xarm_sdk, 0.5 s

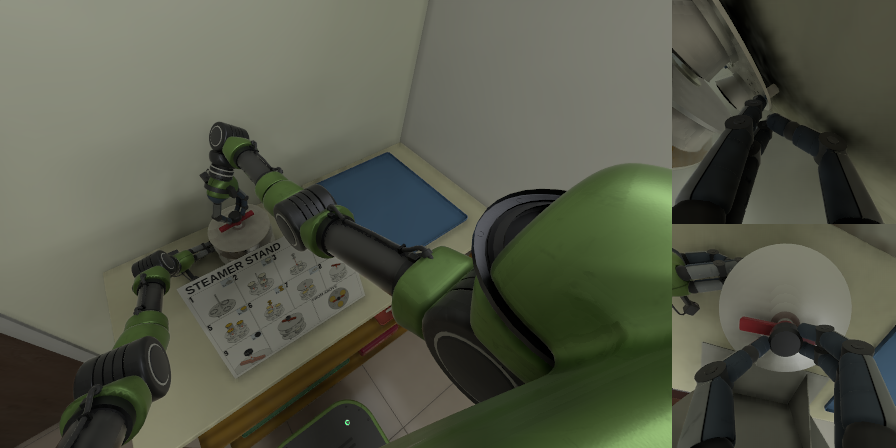R 733 -89 178, 0 0 -100, 43 -90 0, 28, tips 0 -22 145, 12 23 146, -12 22 146. L 782 21 21, 41 -77 -48, 31 62 -72, 0, tips 0 -9 135, 12 -28 158, -12 -12 156. Base. Head -33 51. Camera 98 -41 838, 52 -34 -78, -54 -84 0
right.set_servo_cartesian([732.8, -89.0, 177.6, -179.9, -0.1, 25.6])
right.set_gripper_position(188)
right.move_thumb(0.0, -22.5, 144.6)
right.move_index(11.5, 22.8, 146.2)
right.move_middle(-11.5, 22.1, 146.5)
left.set_servo_cartesian([781.8, 20.8, 21.4, -124.0, 29.8, -170.5])
left.set_gripper_position(0)
left.move_thumb(0.0, -8.6, 135.3)
left.move_index(11.5, -28.3, 157.8)
left.move_middle(-11.5, -12.2, 156.0)
base.move(0.0, 0.0, 0.0)
head.move(-33.0, 51.4)

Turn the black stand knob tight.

right.set_servo_cartesian([733.2, -88.8, 173.6, -180.0, -0.1, 12.3])
right.set_gripper_position(81)
right.move_thumb(0.0, 9.0, 127.6)
right.move_index(11.5, -5.3, 134.6)
right.move_middle(-11.5, -5.9, 134.4)
left.set_servo_cartesian([779.5, 21.0, 15.2, -125.0, 29.7, -171.1])
left.move_thumb(0.0, -10.6, 133.9)
left.move_index(11.5, -10.3, 155.5)
left.move_middle(-11.5, -10.3, 155.5)
base.move(0.0, -0.1, 0.0)
head.move(-33.2, 51.4)
